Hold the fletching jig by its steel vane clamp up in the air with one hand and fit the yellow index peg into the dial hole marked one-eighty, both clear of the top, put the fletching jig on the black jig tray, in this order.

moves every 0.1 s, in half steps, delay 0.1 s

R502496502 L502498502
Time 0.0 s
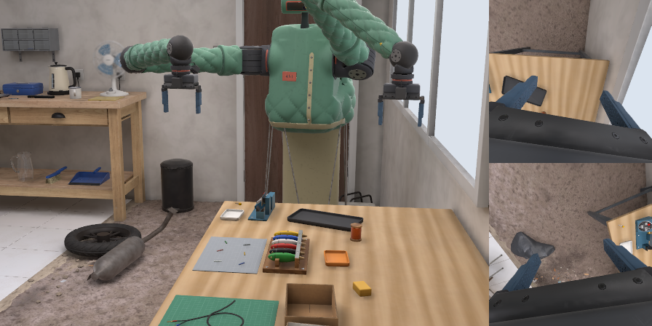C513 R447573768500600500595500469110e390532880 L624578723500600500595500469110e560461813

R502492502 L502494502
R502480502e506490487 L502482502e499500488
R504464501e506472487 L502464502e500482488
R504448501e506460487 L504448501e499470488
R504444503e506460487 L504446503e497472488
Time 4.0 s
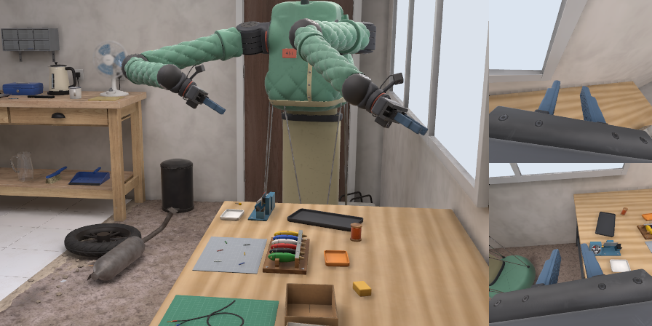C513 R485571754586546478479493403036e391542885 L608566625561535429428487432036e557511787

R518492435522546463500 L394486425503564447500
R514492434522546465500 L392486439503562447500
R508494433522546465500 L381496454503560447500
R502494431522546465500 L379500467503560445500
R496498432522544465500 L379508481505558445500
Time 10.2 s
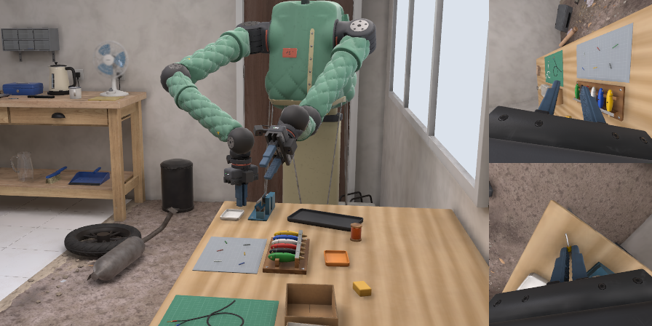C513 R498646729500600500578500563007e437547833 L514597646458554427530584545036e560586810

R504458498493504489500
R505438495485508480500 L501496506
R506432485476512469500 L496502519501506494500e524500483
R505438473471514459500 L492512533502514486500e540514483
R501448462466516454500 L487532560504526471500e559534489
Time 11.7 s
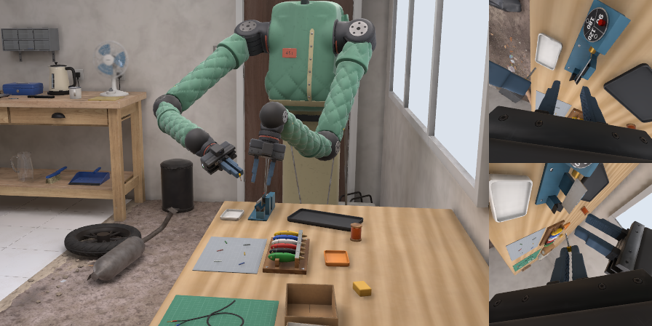C513 R496610700564525427574454550007e429587863 L515621706486594470599511487036e583614824

R489462461466518456500 L522506548507520475500
R490472471473516465500 L513502523504510487500
R494482483483512476500
hold
hold
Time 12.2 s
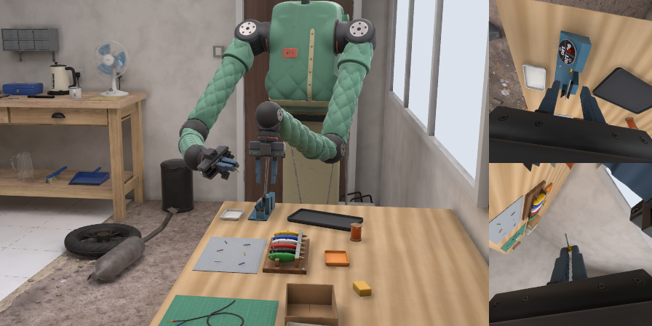C513 R493604693558493419566445552007e451608865 L517622712494596474597500477036e586616825

R502494502 L502496502
L502496502
hold
hold
R504496501
L502496502
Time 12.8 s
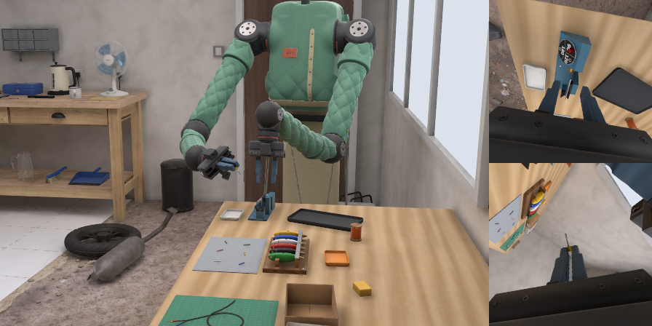C513 R494604693558493419566445552007e451608865 L517622712494596474597500477036e586616825

hold
R502496500
hold
hold
L502504502500500502490
L502512502
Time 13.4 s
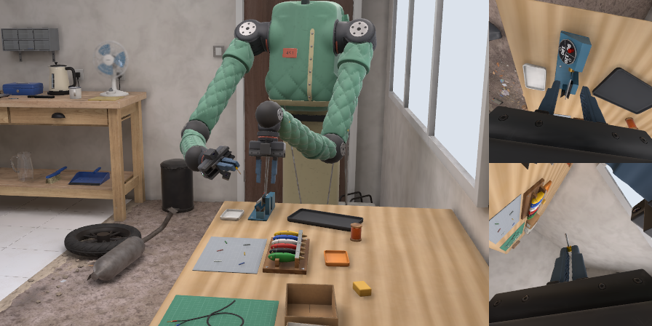C513 R494604693558493419566445552007e452608865 L517622712494596474597500477030e586616825

L502522502500498500500
L502528502
L502530500
L501524496
L501522494
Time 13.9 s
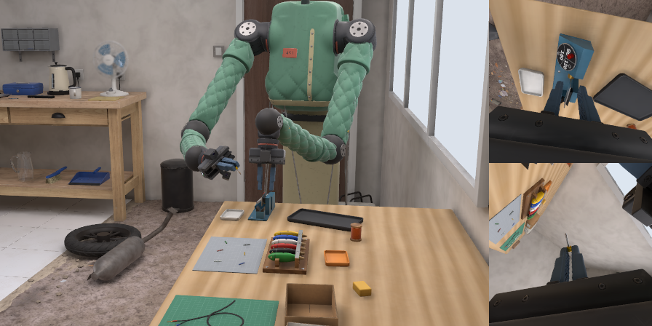C513 R494604693558493419566445552007e452608865 L517629712494597475598500478026e586617826

L501520496
L502514498
L502506500
L502502500
hold
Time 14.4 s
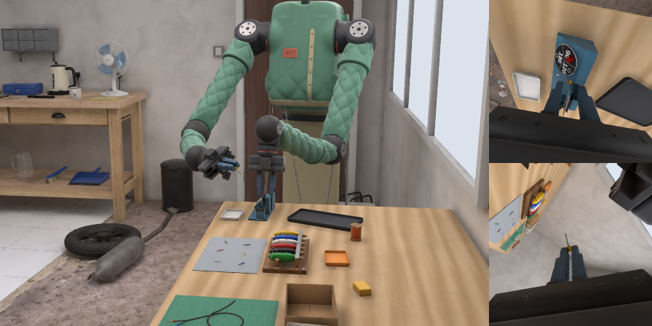C513 R494604693558493419566445552007e452608865 L517634711494597474598500478026e586618827

L502496502500500500474
L502496502
hold
hold
hold
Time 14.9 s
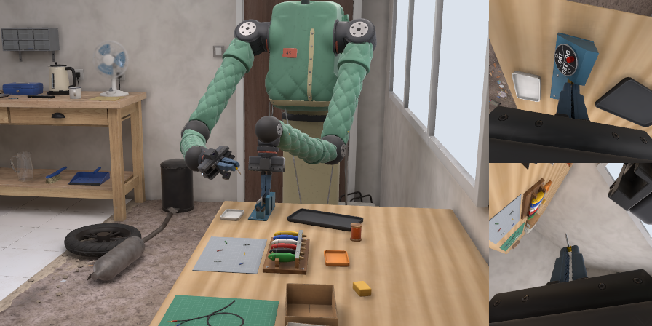C513 R494604693558493419566445552007e452608865 L517634711494597475598500478001e586617827

hold
L502492502
L502484502
L502468498500498502500
R502494504498500500500 L499450490500496502500
L495436476502488502500
L491430457502480504500
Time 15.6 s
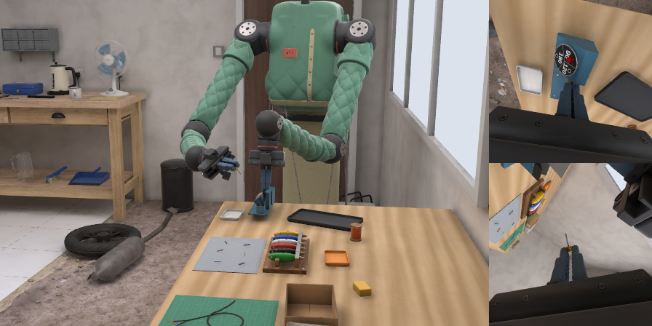C513 R494603693558493419566446552007e452608865 L516624707495597476599501484001e584614823

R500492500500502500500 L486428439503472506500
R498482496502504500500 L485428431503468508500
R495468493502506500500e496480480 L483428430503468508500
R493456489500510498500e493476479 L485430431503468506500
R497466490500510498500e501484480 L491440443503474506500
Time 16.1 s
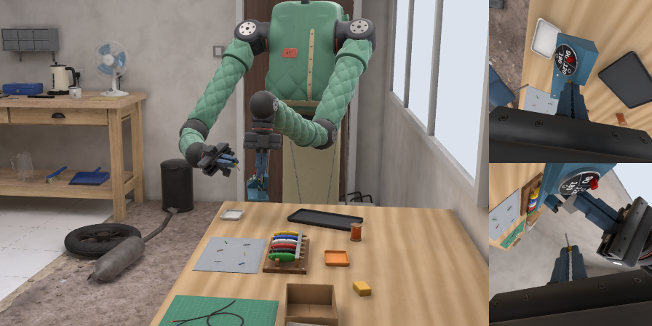C513 R492598691553492416568444548007e449605864 L511608688496597478599507513001e573594809

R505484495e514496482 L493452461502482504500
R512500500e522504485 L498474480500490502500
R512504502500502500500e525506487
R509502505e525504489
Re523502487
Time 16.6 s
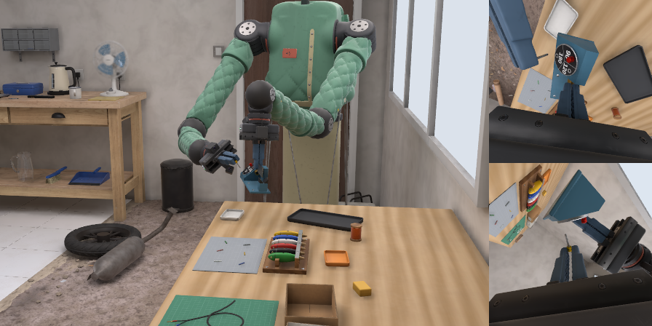C513 R494598691552493415569444546007e449605864 L510604684496597478598508519001e570587804

R502496502
hold
L502494502
R502496502498502500500
R504498501496504497500
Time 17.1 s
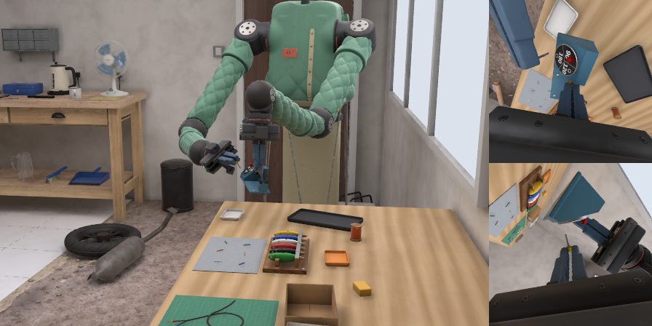C513 R494598691551492414569444546007e449606864 L510604684496597478598508519001e570587804

R506500503491508493500
R504500501487512490500
R506502501485514490500
R504502501487512492500
R502500504491508493500
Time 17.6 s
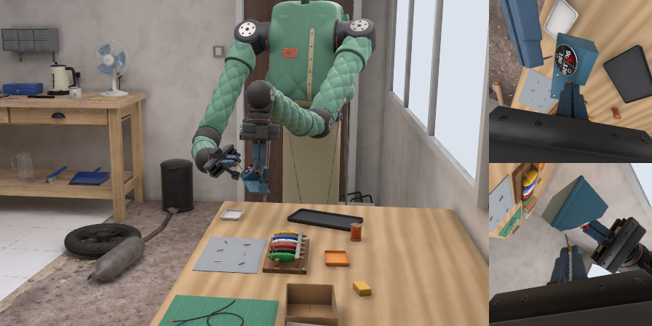C513 R495600691543480412569444546007e467617866 L510604684496597478598508519001e570587804

R500498502496504497500
hold
hold
hold
R502498504498502500500
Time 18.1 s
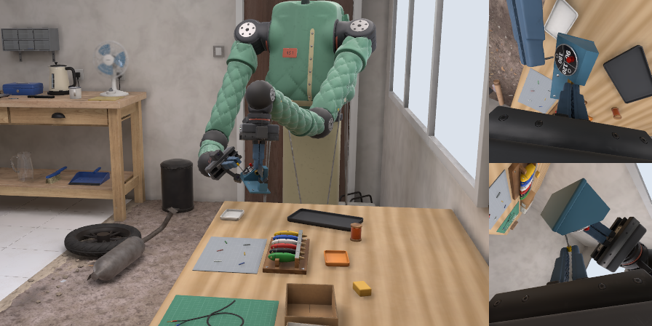C513 R495600691541477412568443546007e470619867 L510604684496597478598508519001e570586804

R505500505
R509502505
R507500505
R506502503
R506502503
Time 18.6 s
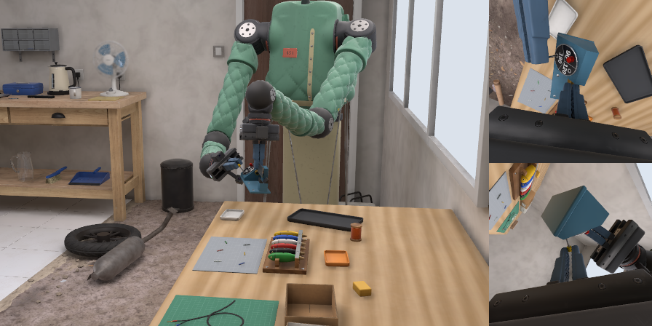C513 R496602691540477411569444546007e473620867 L510604684496597478598508519001e570586804

R506502503
R506502503
hold
L500490502500498504500
L500490502
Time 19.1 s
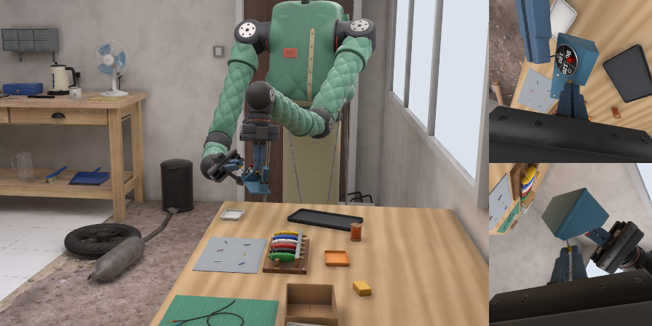C513 R496602691540476411569444546007e474621868 L511604684497597478598507519001e570587804

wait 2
R502496502
R500492502
R498490500
R498490500
hold
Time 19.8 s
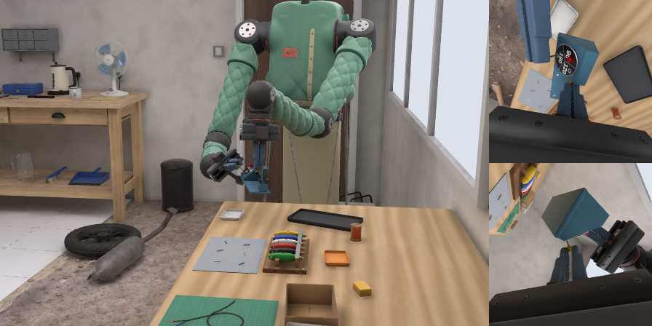C513 R496601691540477411569444546007e473620867 L510604684496597478598508519001e570586804

R500492502
hold
hold
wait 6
R502498502
hold
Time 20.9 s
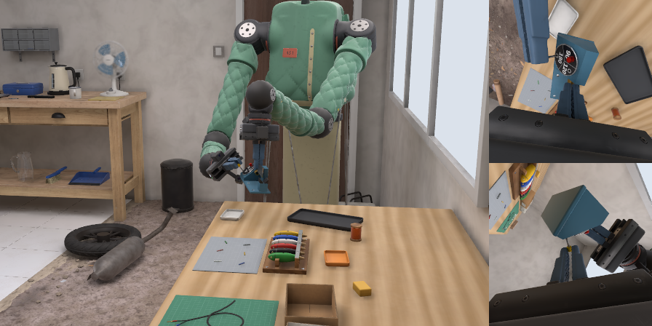C513 R495601691540477411569444546007e473620867 L510604684496597478598508519001e570586804

R504500503
R506502503
R506502503
R506500503
hold
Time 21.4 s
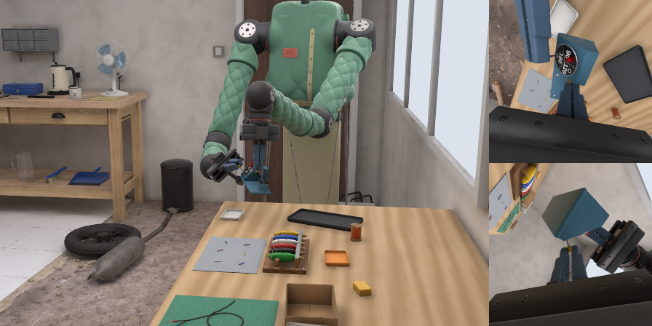C513 R496602691540476411569444546007e474620867 L510604684497597478598508519001e570587804

hold
hold
R502496502
R500494500
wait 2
R502496502
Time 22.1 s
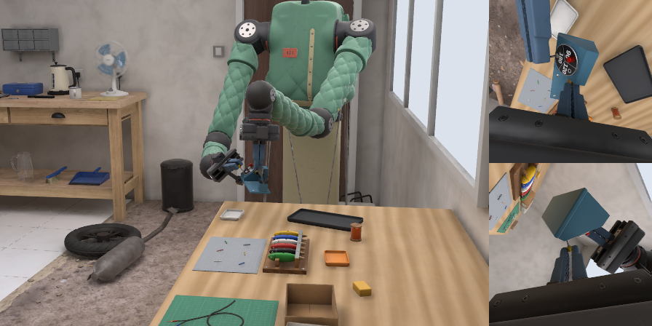C513 R496602691540477411569444546007e474620867 L510604684496597478598508519001e570586804

R504496501
R504498501
R504500503
hold
hold
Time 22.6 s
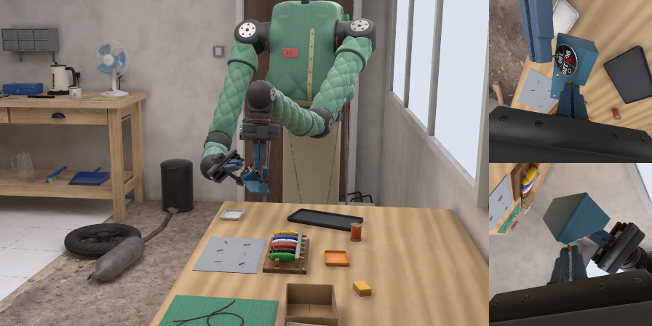C513 R496603691540477411569444546007e474620867 L510604684496597478598508519001e570586804

hold
R504498501
R506502503
R509504505
R509506505
R511506505
R511508505500500502500
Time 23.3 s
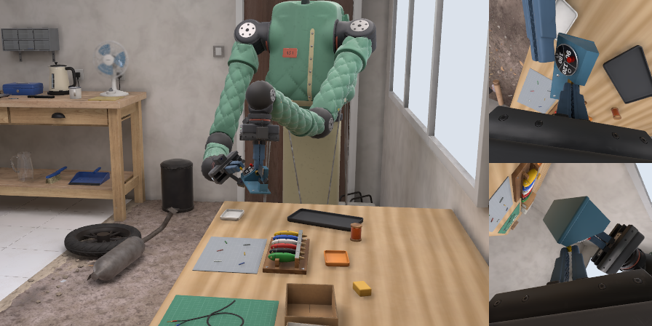C513 R497604691540476411569444546007e476621868 L510604684497597478598508519001e570586804

R511508505
R511508505
R511510505
R511512507
R513512506
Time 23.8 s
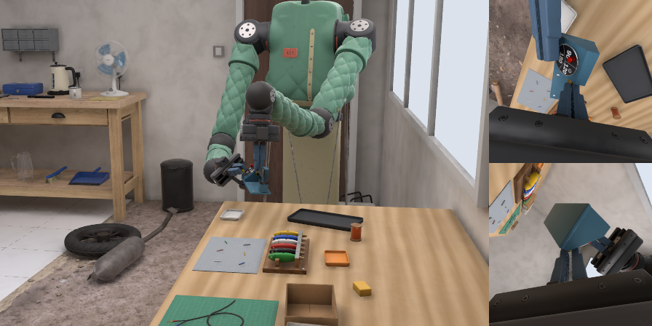C513 R499606692539476411569444546007e479623868 L511605684497597478598507519002e570587804

R511510505502498502500
R509506505
hold
R502498504
R498492502e488486483
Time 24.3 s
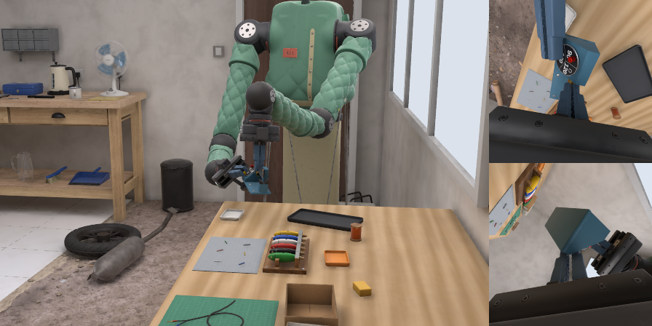C513 R500607692539476411569444546007e479623868 L511604684497598478598507518002e570587804

R496488500
R494486501
R496488502
hold
hold
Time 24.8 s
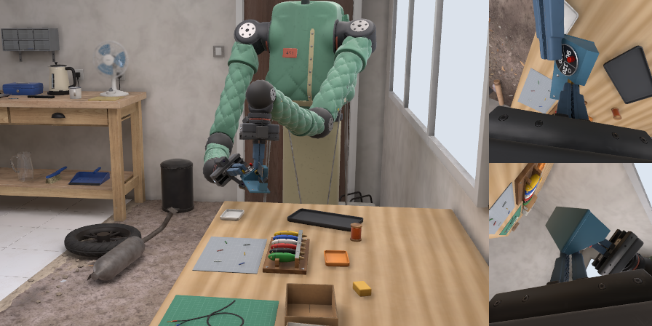C513 R498606692540477411569444546007e475621868 L510603684496598478598509519001e570586804

hold
R500494502500500500513
hold
hold
hold
R500494502
